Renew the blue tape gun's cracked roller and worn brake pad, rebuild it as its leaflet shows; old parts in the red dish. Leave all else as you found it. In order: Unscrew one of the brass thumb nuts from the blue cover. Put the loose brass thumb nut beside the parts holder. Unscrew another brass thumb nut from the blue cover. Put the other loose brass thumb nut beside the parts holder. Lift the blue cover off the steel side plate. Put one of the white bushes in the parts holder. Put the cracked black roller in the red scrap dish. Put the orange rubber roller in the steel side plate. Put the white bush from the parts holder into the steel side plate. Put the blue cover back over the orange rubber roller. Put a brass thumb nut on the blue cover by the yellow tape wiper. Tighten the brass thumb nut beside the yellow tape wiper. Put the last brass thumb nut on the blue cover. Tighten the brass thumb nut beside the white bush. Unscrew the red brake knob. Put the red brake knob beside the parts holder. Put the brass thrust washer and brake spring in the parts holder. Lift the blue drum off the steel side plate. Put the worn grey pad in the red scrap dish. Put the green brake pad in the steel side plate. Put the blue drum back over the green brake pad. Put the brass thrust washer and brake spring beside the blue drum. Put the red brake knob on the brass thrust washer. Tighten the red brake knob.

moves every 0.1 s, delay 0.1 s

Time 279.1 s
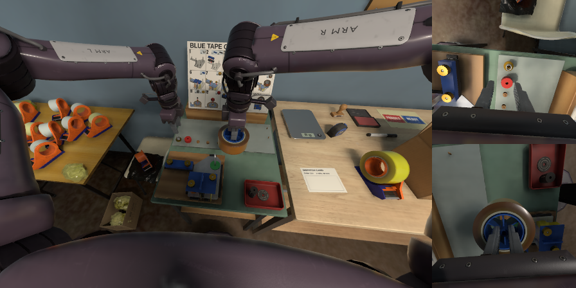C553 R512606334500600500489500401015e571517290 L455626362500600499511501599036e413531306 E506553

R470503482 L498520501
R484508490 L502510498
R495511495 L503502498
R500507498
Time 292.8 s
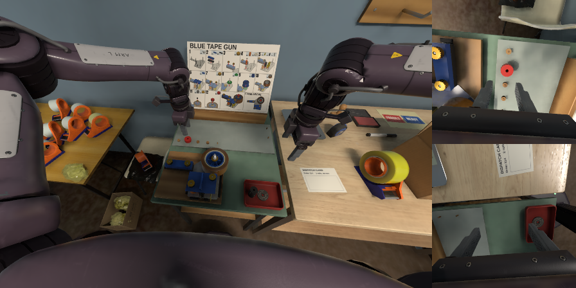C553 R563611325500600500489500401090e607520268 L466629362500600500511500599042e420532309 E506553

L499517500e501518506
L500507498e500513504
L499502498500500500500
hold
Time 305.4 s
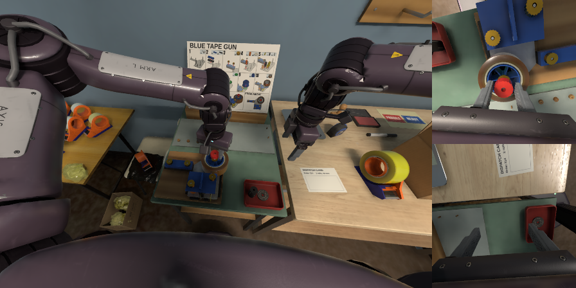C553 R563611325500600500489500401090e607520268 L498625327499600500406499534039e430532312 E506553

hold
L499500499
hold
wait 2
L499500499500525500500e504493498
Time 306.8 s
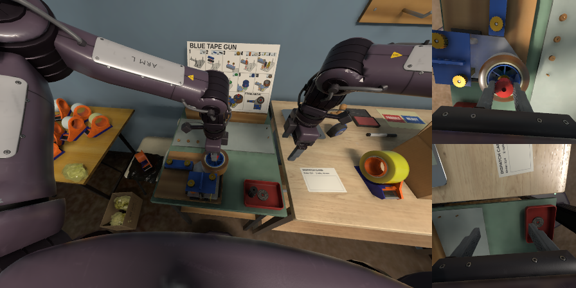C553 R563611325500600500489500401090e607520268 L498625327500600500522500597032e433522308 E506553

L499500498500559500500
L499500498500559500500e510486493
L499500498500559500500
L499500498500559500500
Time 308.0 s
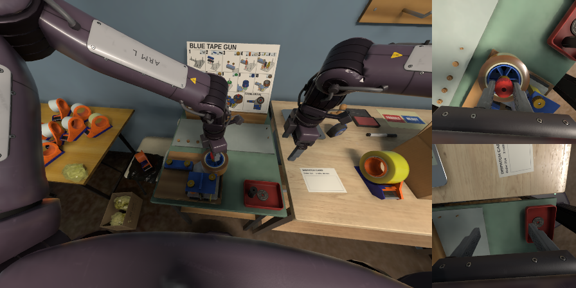C553 R563611325500600500489500401090e607520268 L498625327500600500522500402032e439513303 E506553

L498499499500558500500e502501501
L498499499500558500500e502501501
L498499499500559500500e503500500
L499499499500559500500
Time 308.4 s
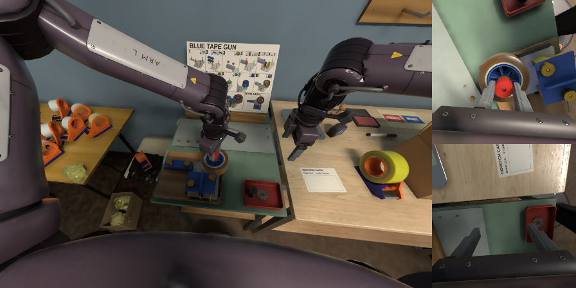C553 R563611325500600500489500401090e606520268 L498625327500600500438500422032e439512303 E506553

L499499499500554500514
L499499499500534500507
hold
hold
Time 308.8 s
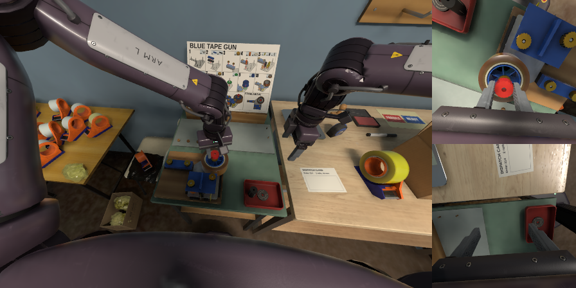C553 R563611325500600500489500401090e606520268 L498625327500600500401500484032e442509300 E506553

hold
hold
L499499499500496500500
L499500499500475500500
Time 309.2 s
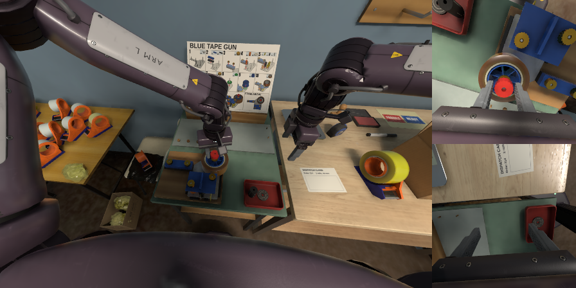C553 R563611325500600500489500401090e607520268 L498625327500600500401500485039e442509300 E506553

L499500499500453500500
L498500499500444500500
L499499499500442500500
L499499499501441500500
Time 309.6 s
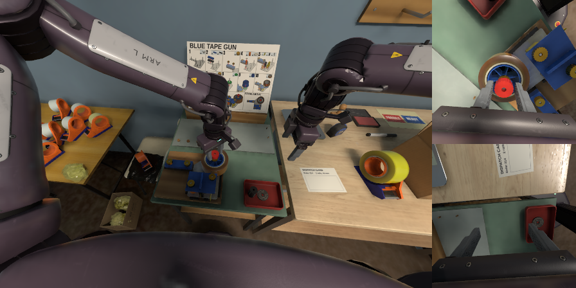C553 R563611325500600500489500401090e606520268 L497625327500600500426500433039e438514303 E506553

L499500499501441500500e493513508
L499500499500442500500
L500499499500442500500
L499499499500441500500
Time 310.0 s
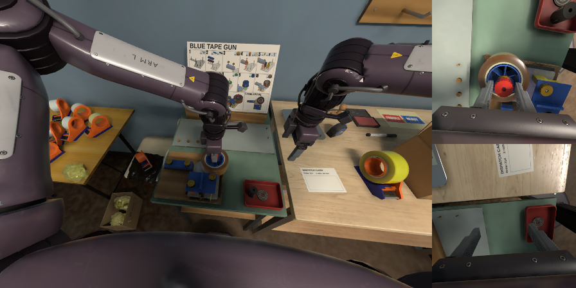C553 R563611325500600500489500401090e607520268 L498626327500600500507500400039e434520307 E506553

L499500499500441500500e494514506
L499500499500442500500
L499499499500442500500
L499499499500441500500e496512505
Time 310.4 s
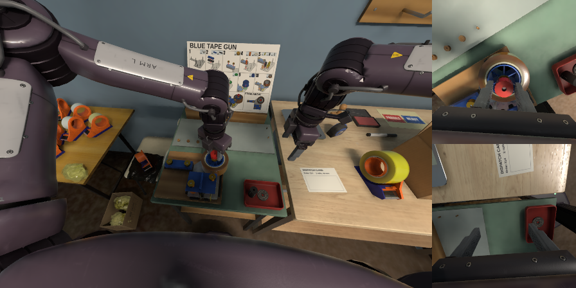C553 R563611325500600500489500401090e607520268 L498625327500600500582500443039e431526310 E506553

L499500499500441500500
L500500499500442500500e499511504
L499500499500442500500e502502501
L499499499500442500500e502500500
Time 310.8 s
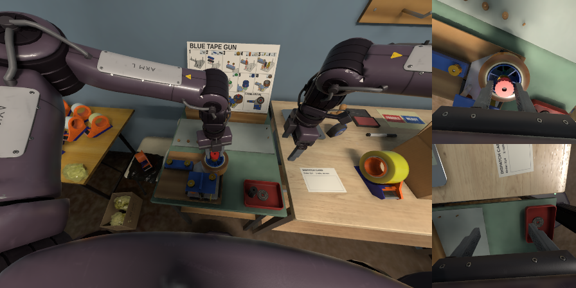C553 R563611325500600500489500401090e607520268 L498626327500600500596500529039e429531312 E506553

L499499498500441500500e503499500
L499499499500441500500
L499499499500442500500e503500500
L499500499500442500500e503499500
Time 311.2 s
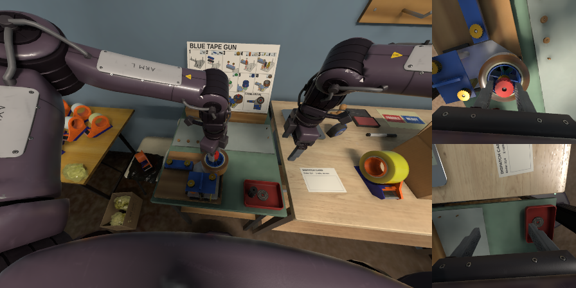C553 R563611325500600500489500401090e607520268 L498625327500600500537500593039e429532312 E506553

L499499499500442500500e502499500
L499499499500442500500e501501501
L499500498500442500500
L499500499500441500500e500506502
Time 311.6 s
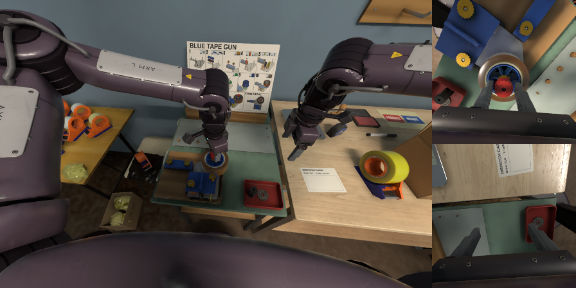C553 R563611325500600500489500401090e607520268 L498625327500600500450500587039e430531312 E506553

L499500499499445500484e501499500
L500499499500467500500
L500499499500489499500
L499499499500498499500
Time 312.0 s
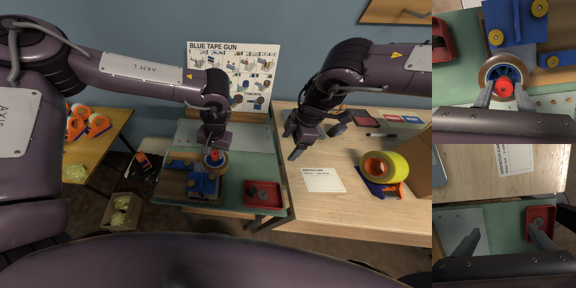C553 R563611325500600500489500401090e607520268 L498625327499600500405499531034e430532312 E506553

hold
hold
L499499499500525500492
L499499499500550500500e505487496
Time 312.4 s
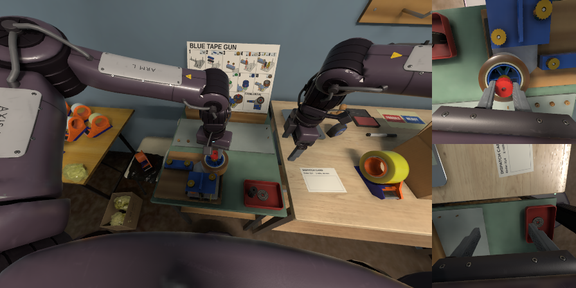C553 R563611325500600500489500401090e607520268 L498625327500600500404500529030e429532312 E506553

L499499499500558500500
L499500499500558500500
L499500499500558500500e506488496
L499500499500559500500
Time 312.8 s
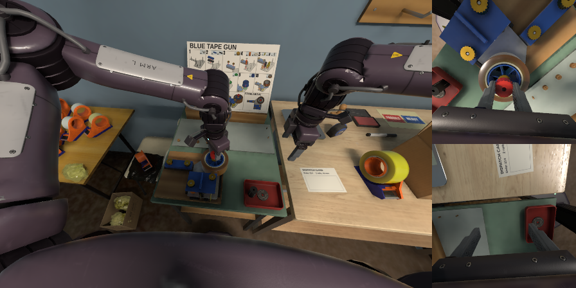C553 R563611325500600500489500401090e607520268 L498625327500600500456500590030e431527310 E506553

L499500499500559500500e507486494
L499500499500559500500
L499500499500559500500
L499499499500558500500e509486493
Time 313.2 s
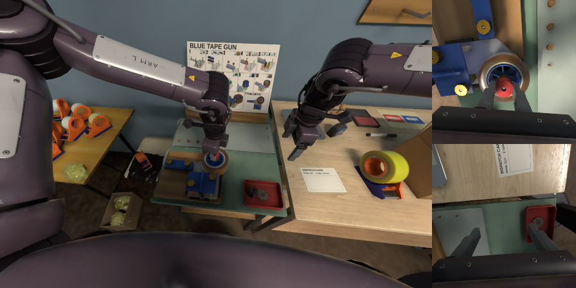C553 R563611325500600500489500401090e607520268 L498625327500600500544500590030e434521308 E506553

L499499499500558500500
L499500499500559500500e510486492
L499500499500558500500
L499500499500558500500e505496498
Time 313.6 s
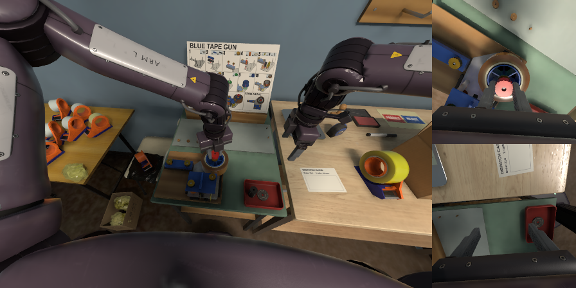C553 R563611325500600500489500401090e607520268 L498625327500600500598500522030e438514304 E506553

L499500499500559500500e500502502
L499500499500559500500
L499500499500558500500e501500500
L499500499500558500500e498505503
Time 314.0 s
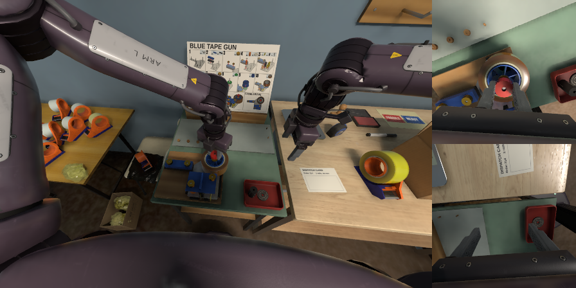C553 R563611325500600500489500401090e607520268 L498626327500600500578500437030e440512303 E506553

L499500499500559500500e500502501
L499500499500559500500e501501501
L499500499500559500500e500502502
L499500499500558500500e501501501
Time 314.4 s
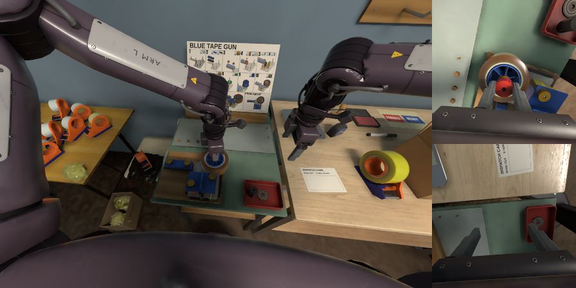C553 R563610325500600500489500401090e607520268 L498625327500600500500500400030e439513303 E506553

L499500499500558500500e501502502
L499500499500559500500
L499500499500559500500
L499500499500554500515
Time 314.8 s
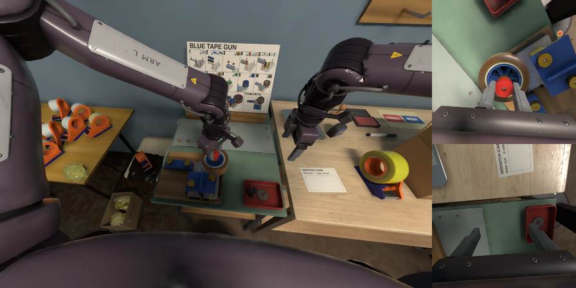C553 R563611325500600500489500401090e607520268 L498626327500600500422500438030e440512303 E506553

L499500499500533500509
L499500499500512500500
hold
hold
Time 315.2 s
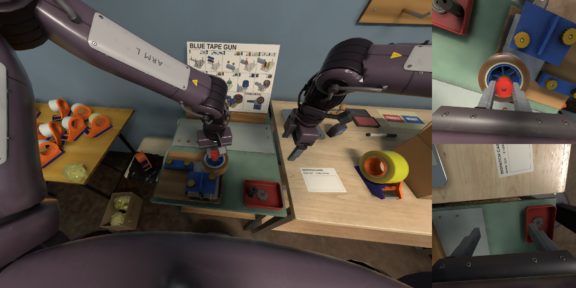C553 R563611325500600500489500401090e607520268 L498626327500600500401500486030e442509300 E506553

L499499499
L499499499500495500500
L499499499500475500500
L499499499500453500500
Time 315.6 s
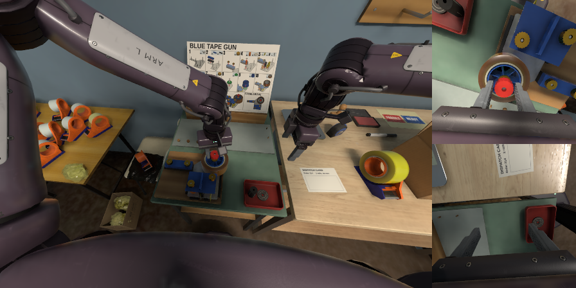C553 R563611325500600500489500401090e606520268 L498626327500600500401500483039e442509300 E506553

L499499499500443500500
L499500499500442500500
L499500499500442500500
L499499499500441500500
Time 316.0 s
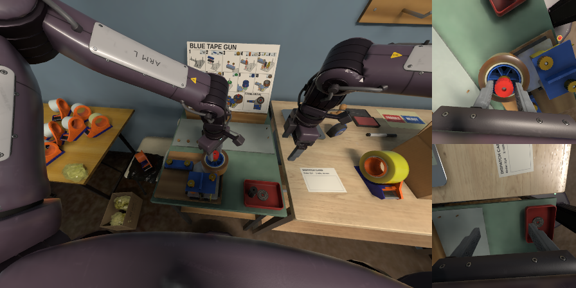C553 R563611325500600500489500401090e607520268 L498626327500600500443500418039e438515304 E506553

L499499499501441500500
L499500499501442500500e494513507
L499500499500442500500
L499499499500442500500
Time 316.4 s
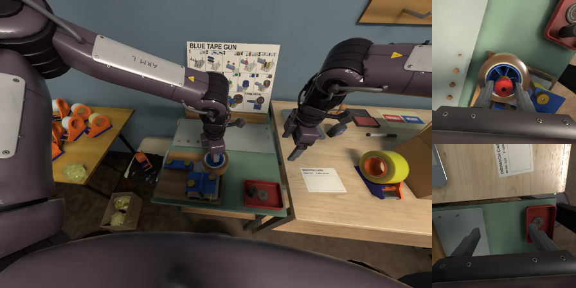C553 R563611325500600500489500401090e607520268 L498626327500600500529500404039e434522308 E506553

L499499499500442500500
L499500498500442500500e496513505
L499500499500441500500
L499499499500441500500
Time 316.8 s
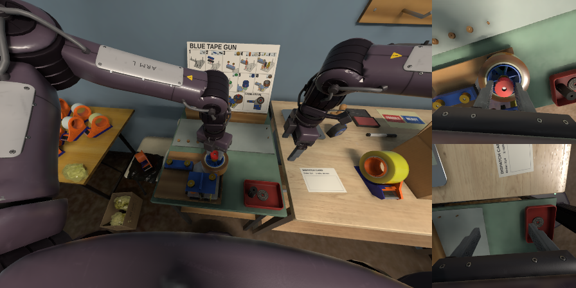C553 R563611325500600500489500401090e607520268 L498626327500600500593500463039e431528310 E506553

L499499499500442500500e498511504
L499500499500442500500e502500500
L499500499500441500500e502499500
L500499498500441500500e502498500
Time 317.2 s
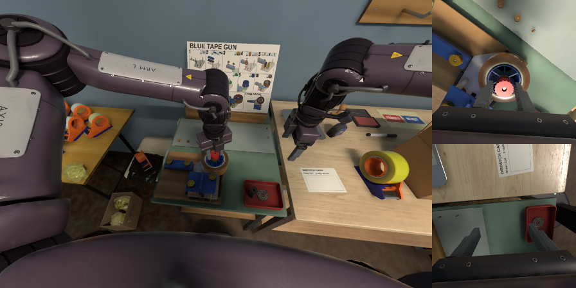C553 R563611325500600500489500401090e607520268 L498626327500600500587500549039e430531312 E506553

L500499499500442500500
L499500499500442500500e502500500
L498500499500441500500e501499500
L499499499500441500500e501500500
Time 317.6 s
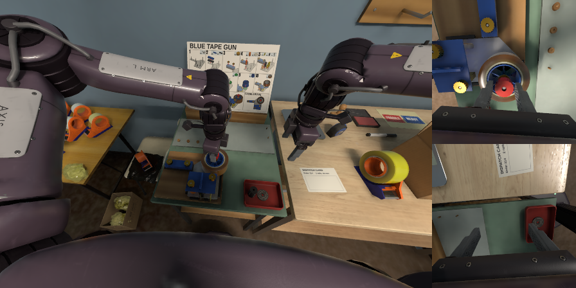C553 R563611325500600500489500401090e607520268 L498626327500600500515500599039e430531312 E506553

L499499499500442500500e501502501
L499499499500442500500e500506502
L499499499500442500500e499508503
L499500499500446500484e501502501
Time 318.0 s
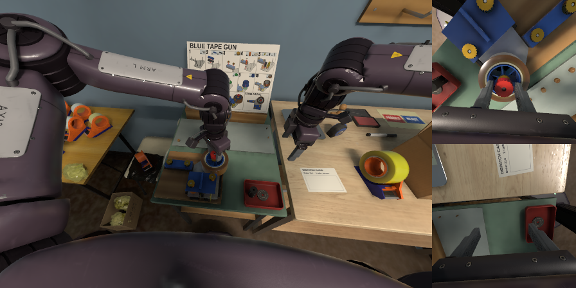C553 R563611325500600500489500401090e607520268 L498625327500600500432500574039e429532312 E506553

L499500499500466500500
hold
L500499499500498499500
hold
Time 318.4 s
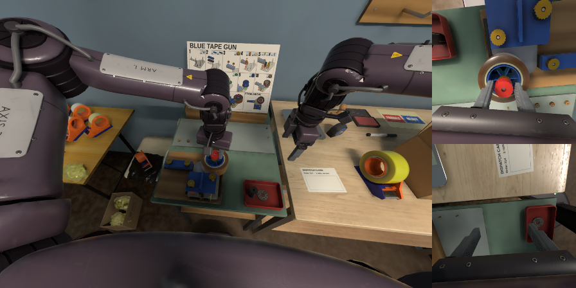C553 R563611325500600500489500401090e607520268 L498626327500600500405500530033e429533312 E506553

hold
hold
hold
L499499499500525499500e503491497
L499499499500550499500
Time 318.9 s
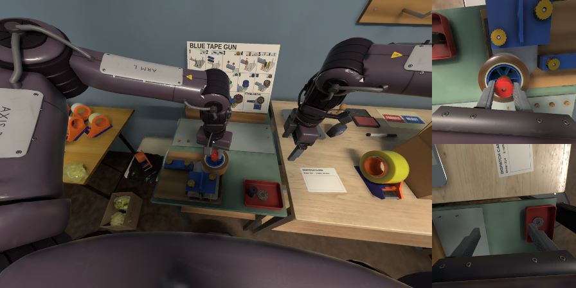C553 R563611325500600500489500401090e607520268 L498626327500600500406500534032e429533312 E506553

L499499499500558500500
L499499499500559500500e505488496
L499499499500559499500
L500499499500559499500e506487495
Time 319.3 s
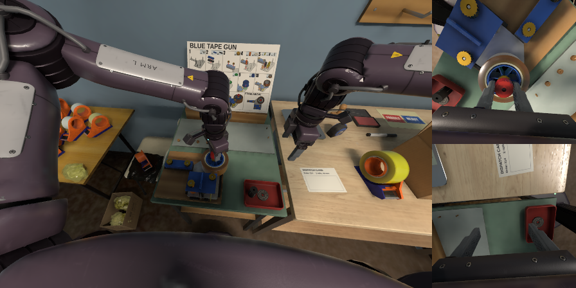C553 R563611325500600500489500401090e607520268 L498626327500600500467500594032e431527310 E506553

L500499499500558500500
L500499499500558500500
L500499498500559500500e509486493
L499499498500559500500
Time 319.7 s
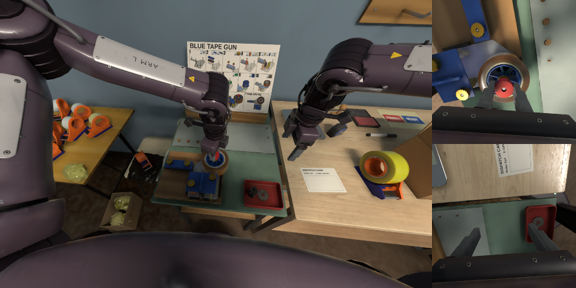C553 R563611325500600500489500401090e607520268 L498626327500600500553500585032e434521308 E506553

L499499498500558500500
L499499498500558500500e512486492
L499499498500559500500e511489494
L499499498500559500500e506496498
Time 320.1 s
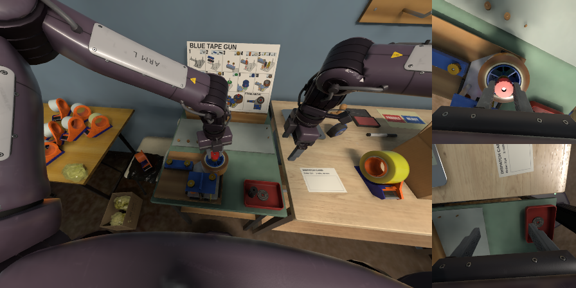C553 R563611325500600500489500401090e607520268 L498626327500600500599500511032e438514304 E506553

L499499498500558500500e502501501
L499499498500558500500e501502501
L499499498500559500500e501502501
L499499498500559500500e501502501
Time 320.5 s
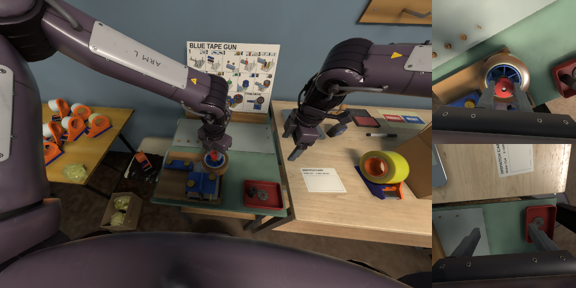C553 R563611325500600500489500401090e607520268 L498626327500600500571500429032e439513303 E506553

L498499498500558500500e503499500
L498499498500558500500e501501501
L498499499500558500500e500503502
L498499499500558500500e501501501
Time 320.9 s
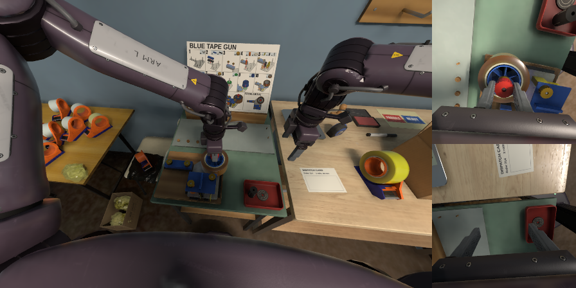C553 R563611325500600500489500401090e606520268 L498626327500600500488500401032e439513303 E506553

L498499499500558500500e501501501
L498499499500559500500
L498499499500559500500
L499499499500555500514
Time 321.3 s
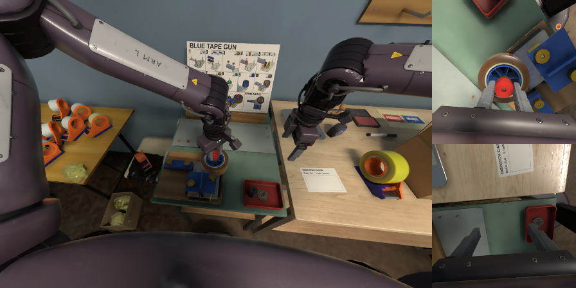C553 R563611325500600500489500401090e607520268 L498626327500600500415500447032e440512302 E506553

L499499499500533500507
L499499499500511500500
hold
hold
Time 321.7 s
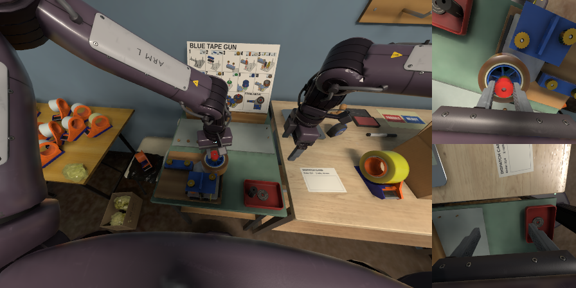C553 R563611325500600500489500401090e607520268 L498626327500600500401500486032e443509300 E506553

hold
hold
hold
hold
hold
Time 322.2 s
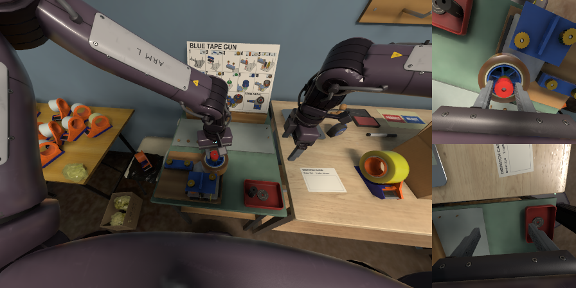C553 R563611325500600500489500401090e607520268 L498626327500600500401500486039e443509300 E506553

L499500499500496500500
L499500499500477500500
L499499499500457500500
L498499499500448500500
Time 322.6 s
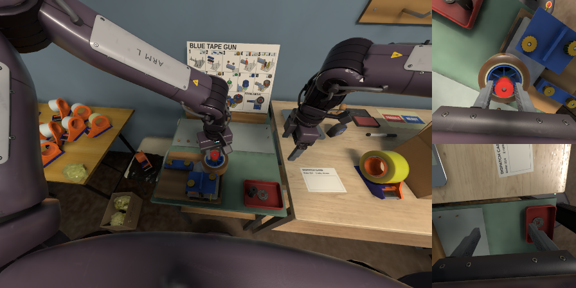C553 R563611325500600500489500401090e606520268 L498626327500600500407499462039e442510301 E506553

L498500500500446500500
L499500499501446500500
L499499499501446500500
L499499498500447500500
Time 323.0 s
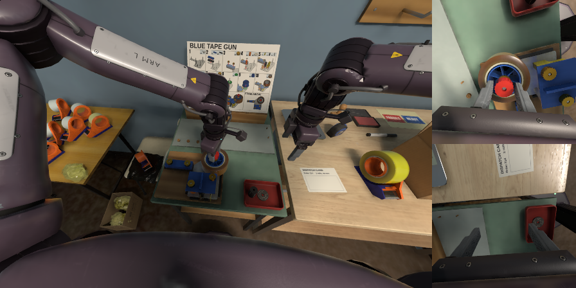C553 R563611325500600500489500401090e607520268 L498626327500600500465500406039e437516305 E506553

L499500499500447500500
L499500499500446500500e495514507
L499499499500446500500
L499499499500446500500
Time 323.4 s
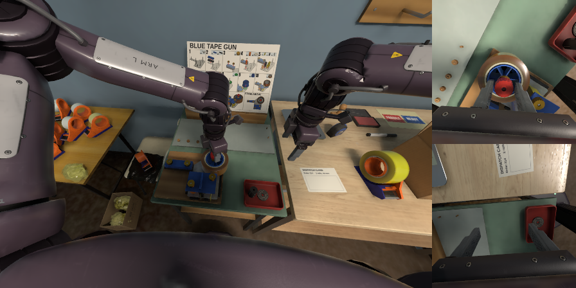C553 R563611325500600500489500401090e607520268 L498626327500600500545500411039e433522308 E506553

L499500499501446500500e496512505
L499500499501446500500
L499499499500447500500
L500499499500447500500e497510504
